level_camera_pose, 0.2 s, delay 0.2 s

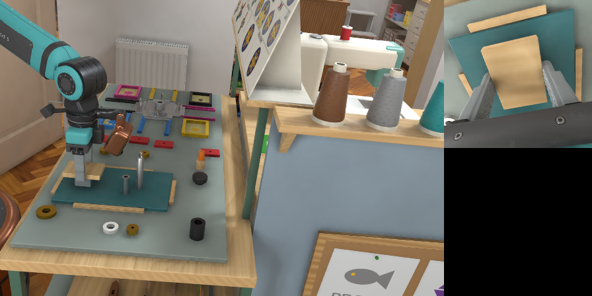R -263 560 900, 0 100 1, -2 -1 100, 57. Camera 620, 5 46 89, 99 -11 0
R434640475500600501498499600057

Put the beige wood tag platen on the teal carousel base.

R434640475500600501498499600068
